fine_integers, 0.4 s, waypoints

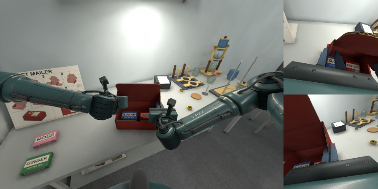R 502 -96 121, 97 -3 -23, -3 -100 -1, 2. L 500 105 151, 81 0 -58, 2 -100 2, 24. Base. Camera 116 -1 473, 80 -1 -60, -2 -100 0
50179,-9582,12119,24539,-478,19425,219,50022,10471,15080,27854,485,14271,2385,0,0,0

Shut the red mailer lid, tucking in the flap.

50316,-9729,11816,24645,-590,19264,0,48041,11508,17080,27928,473,14210,2385,14,-11,3
